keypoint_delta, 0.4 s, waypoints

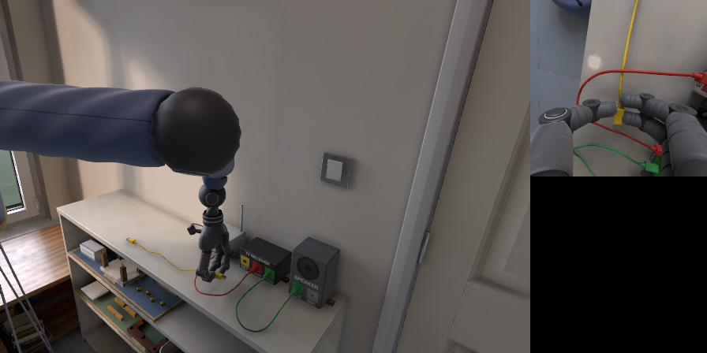R -119 613 771, 4 100 -8, 39 6 92, 4, tips 0 -14 158, 15 11 158, -15 16 160. Camera 652, 2 34 94, 100 -6 0

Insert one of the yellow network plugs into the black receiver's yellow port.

R503493500536500520515498515t500520486i500485492m500480489
